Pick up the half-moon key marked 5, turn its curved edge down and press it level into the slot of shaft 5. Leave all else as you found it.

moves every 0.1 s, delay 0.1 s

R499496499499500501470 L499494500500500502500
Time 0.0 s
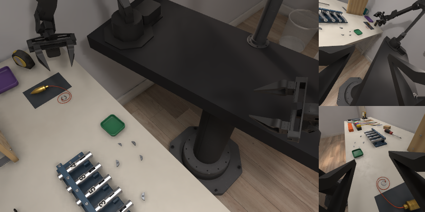C555 R421648391537532413412484456066 L559627340411531533523470592066

R504495494502499502500
R512494486506496504500
R525496474512491505500
R536500463516487506500
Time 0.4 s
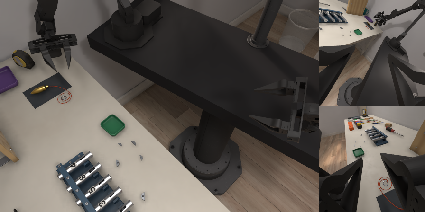C555 R425649388540538417413488452036 L559627340411531533524470592066

R544509456520485506500
R550517453521485507500
R552519452520487508500
R552519452518490509500
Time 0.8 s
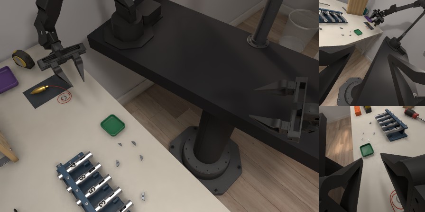C555 R441654375550558436422499437036 L559627340411531533524470592066

R551516451515493511500
R550513449512495512500
R550513448509497512500
R551513448506498512500
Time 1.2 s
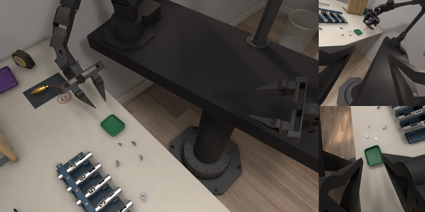C555 R460662358546575453426503433036 L559627340411531533524470592066

R548516451503500511500
R543520456501501509500
R533521465
R523520474
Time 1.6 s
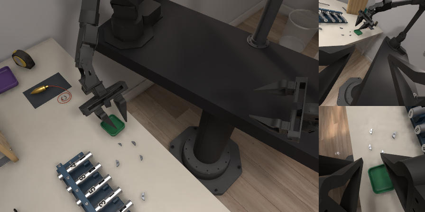C555 R474669347540580456425500433036 L559627340411531533524470592066

R513516481497500502500
R508510485
R504504488
R503499490
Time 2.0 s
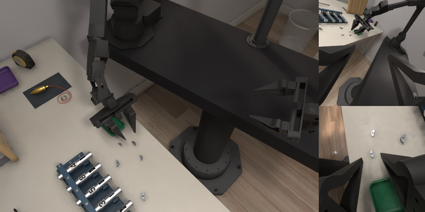C555 R477675344539581455426499433036 L559627340411531533524470592066

R501496492
hold
R500494493
hold
R500494493498500500486
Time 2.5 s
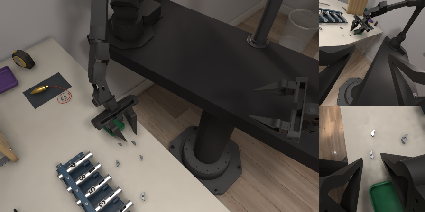C555 R478676344539581455426499433036 L559627340411531533524470592066

R501495492
R504497490497501500500
R506499490
R507501489497501499500
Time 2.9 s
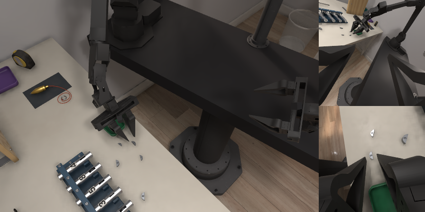C555 R479678343538581455425498434022 L559627340411531533524470592066

R506503489
R503503490
R502503492
R501503495498500500500
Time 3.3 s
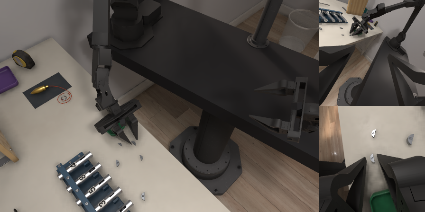C555 R480681342539580454425499434022 L559627340411531533524470592066

R501502496499500500500
R501501497
R501500498
R501501498
hold
R501501498
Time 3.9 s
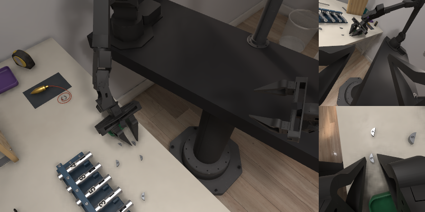C555 R480681342539580454425499434023 L559627340411531533524470592066

hold
hold
R501501498500500500477
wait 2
R499491496498500500500
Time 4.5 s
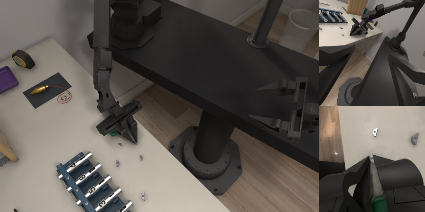C555 R481681342540580455426500433006 L559627340411531533524470592066

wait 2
R499492496498500500510
hold
R500492496498500500492
hold
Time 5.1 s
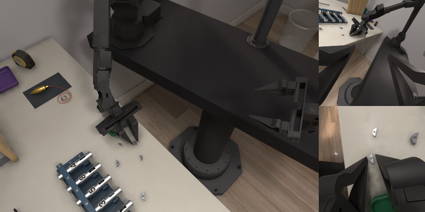C555 R481681342540580455425500433007 L559627340411531533524470592066

hold
R500491496
R500490496
hold
hold
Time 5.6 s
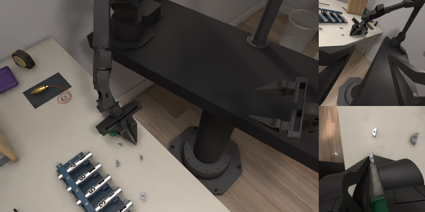C555 R480681342540580455425500434007 L559627340411531533524470592066

hold
R500488496
R501479496495500500500
R501468495493498501500
R501461492494492503500
R501461490496484506500
R501471489503473513500
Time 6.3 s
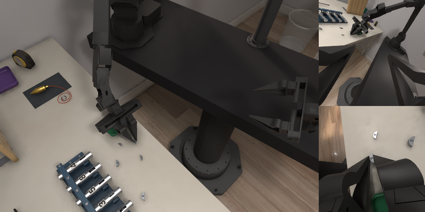C555 R481677342541580457430498429007 L559627340411531533524470592066

R499479490508464521500
R498488492514461532500
R498492494517462541500
R498490492517467549500
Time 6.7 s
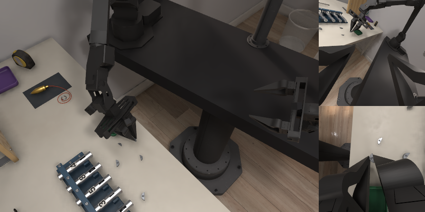C555 R481673340533592480459495409007 L559627340411531533524470592066

R497487491516472554500
R496486491513479558500
R495485491509485559500
R496487491504491558500
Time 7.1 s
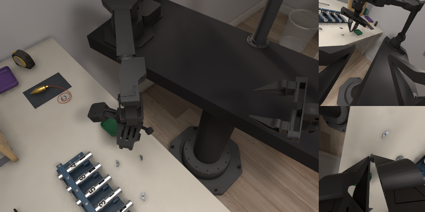C555 R480672339478597502490500400007 L559627340411531533524470592066

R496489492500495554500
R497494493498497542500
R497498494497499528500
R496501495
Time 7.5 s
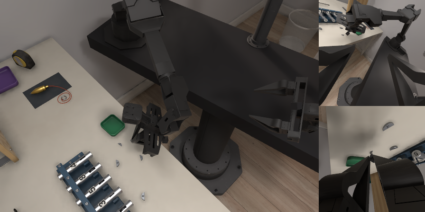C555 R480672339430571502497500400007 L559627340411531533524470592066

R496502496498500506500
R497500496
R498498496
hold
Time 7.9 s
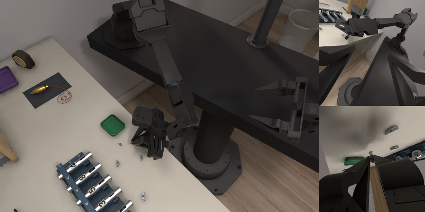C555 R479675339424565502497500400007 L559627340411531533524470592066

R499495496
hold
hold
R498498497498501500500
R497501497497502500500
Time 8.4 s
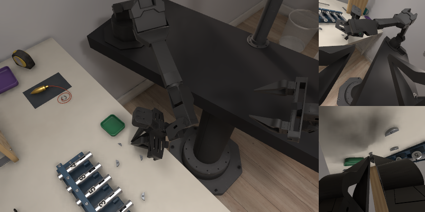C555 R479675339424565502497500400007 L559627340411531533524470592066

R496504497497502499500
R497504497497502499500
R498503496
R500502496
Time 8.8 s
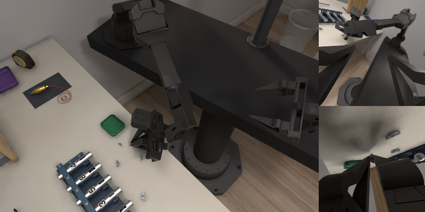C555 R478679339424565503495499400007 L559627340411531533524470592066

R501499495497500499500
R502496494
hold
hold
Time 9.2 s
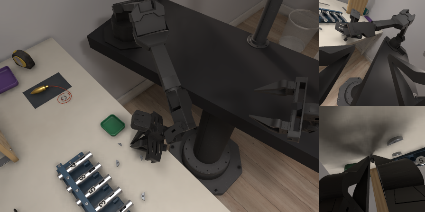C555 R478680338424565503495498400007 L559627340411531533524470592066

R501489496
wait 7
R501489496497500500535
hold
hold
hold
hold
hold
hold
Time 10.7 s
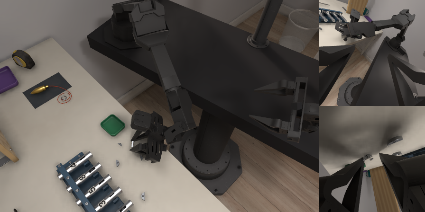C555 R478680338424565503495498400042 L559627340411531533524470592066

hold
hold
R501484495497500499500
R501476494495500498484
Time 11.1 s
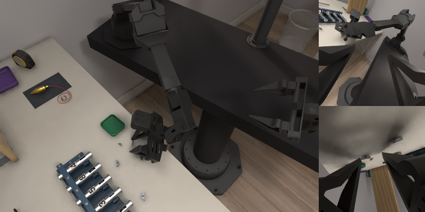C555 R478680338424565503495498400042 L559627340411531533524470592066

R501469494495498497500
R502463494497495495500
R502463494502485490500
R502468495508473483500
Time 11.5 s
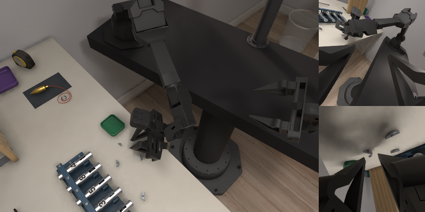C555 R478676338427568500501501400026 L559627340411531533524470592066

R501473496512462478500
R500477496512455476500
R499479497509451477500
R500481497504449479500
